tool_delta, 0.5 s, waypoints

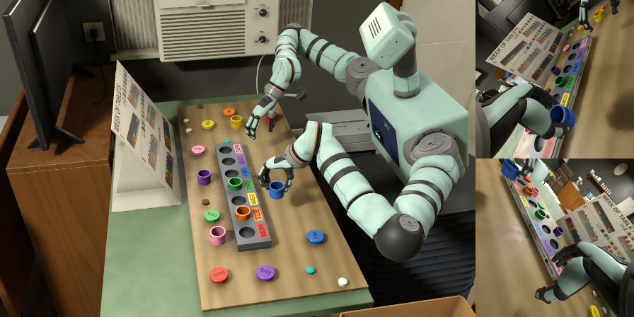R 68 785 1259, 0 100 0, -83 0 -56, 55, tips 13 6 104, 18 73 106, 3 73 105. L 94 768 968, 1 100 0, 91 -1 -40, 32, tips 13 -17 104, 17 -61 105, 3 -61 105. Base. Camera 871, -1 57 82, 100 1 0

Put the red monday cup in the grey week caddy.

R417436500501500495501t500500500i500500500m500500500 L557391501501499490485t501480495i500514497m501507498 B500500500
